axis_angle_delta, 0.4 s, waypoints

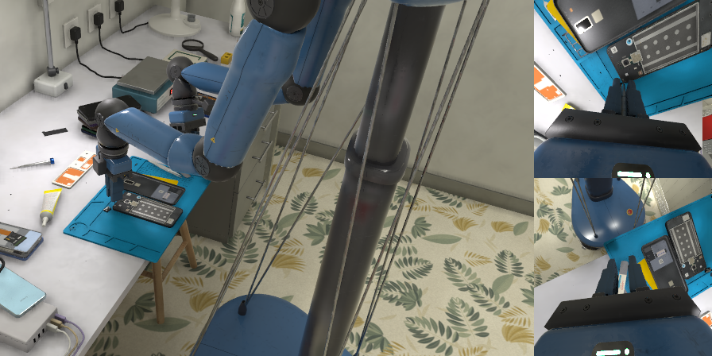R 349 -146 69, -34 33 -88, 25 93 26, 22. L 462 64 48, 0 0 -100, -81 58 0, 13. Base. Camera -130 1092 989, 17 -79 -59, -94 -30 13

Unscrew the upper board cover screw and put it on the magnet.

right position: 0.0 0.0 0.0
left position: 0.0 0.0 -0.1; rotation: 0.00 0.00 -1.00 51.4
base: 0.0 0.0 0.0
